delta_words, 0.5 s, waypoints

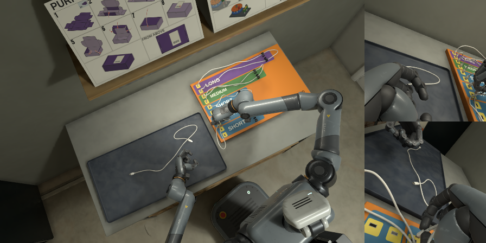R 109 1457 431, -11 99 -6, -97 -12 -23, 0, tips 16 34 107, 24 50 109, 6 45 63, -14 42 57. L -18 1424 242, 73 53 44, 60 -19 -77, 10, tips 17 -28 107, 26 -64 109, 6 -44 75, -13 -40 67. Base. Camera 1508, -5 96 29, 100 5 0

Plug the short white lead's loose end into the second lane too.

R left 4 down 2 away 11 tipaway 3 ccw 3 tipright 1t504518491i499485488m500500500r500499501 L right 0 open 1t500500500i500500500m500500499r500500500 B500500500
